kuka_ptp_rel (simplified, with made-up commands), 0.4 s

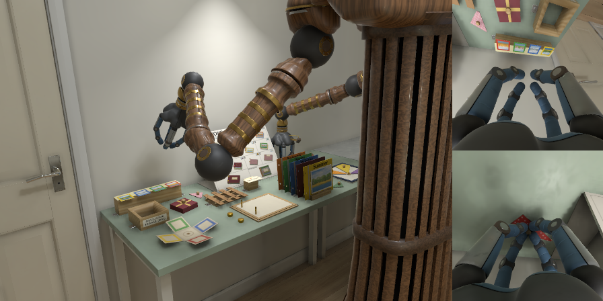R joints 27 66 -98 57 73 -71 -25, 801 -196 22, 0 0 -100, 49 87 0, 11, tips 0 -13 179, 18 0 178, 0 18 178, -15 0 178. L joints 91 46 -79 127 31 -100 -12, 600 541 300, 46 26 -85, -83 46 -31, 24, tips 0 22 179, 22 0 179, 0 -22 179, -21 0 179. Torso joints 469. Camera -760 1004 646, 85 -46 -27, -49 -87 -5

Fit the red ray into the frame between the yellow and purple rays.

R: PTP_REL {A1 3.22, A2 2.01, A3 -2.06, A4 6.10, A5 0.16, A6 -0.13, A7 2.32}
R: GRIP(0.0)
R: SET_thumb({thumb_x 0.0, thumb_y 8.5, thumb_z -4.8})
R: SET_index({index_x -11.7, index_y 0.0, index_z -6.9})
R: SET_middle({middle_x 0.1, middle_y -12.1, middle_z -7.2})
R: SET_ring({ring_x 11.2, ring_y 0.5, ring_z -6.7})
L: PTP_REL {A1 0.01, A2 0.06, A3 0.09, A4 0.20, A5 0.09, A6 -0.16, A7 0.07}
L: GRIP(24.3)
SET_torso({t1 -1.0})
